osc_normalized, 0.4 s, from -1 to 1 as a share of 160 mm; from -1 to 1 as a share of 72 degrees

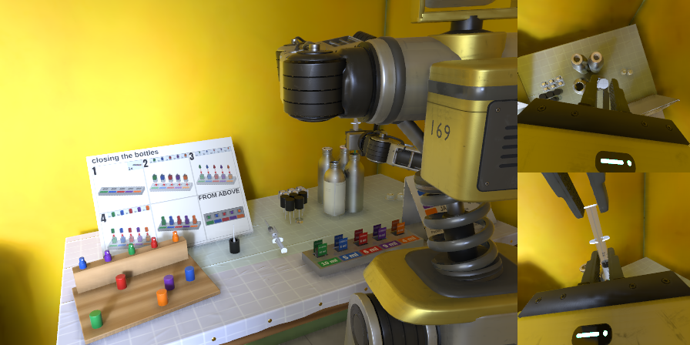R 630 -54 1011, 100 -5 0, -5 -100 0, 15. L 633 -54 1090, 49 -11 -87, -23 -97 0, 23. Base. Camera -532 367 1293, 94 -9 -31, -11 -99 -4

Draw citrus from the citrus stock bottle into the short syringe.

[-0.001, 0.000, -0.257, -0.004, 0.004, -0.002, 1.00, -0.001, 0.001, -0.256, 0.000, 0.000, 0.000, 0.59, 0.000, 0.000, 0.000]
